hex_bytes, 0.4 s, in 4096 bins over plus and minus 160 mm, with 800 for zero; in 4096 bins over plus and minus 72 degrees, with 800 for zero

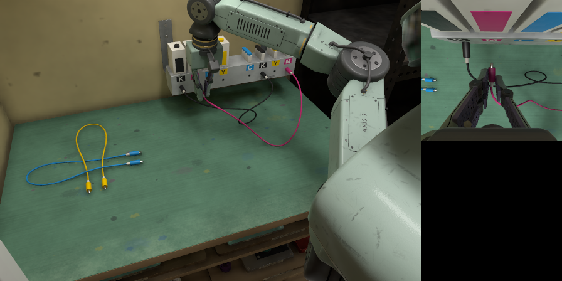R -22 486 813, -5 99 12, 94 0 33, 12. Base. Camera 628, 0 63 77, 100 0 0

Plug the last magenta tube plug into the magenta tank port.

88F80683E7FC7FD806FFF800800800
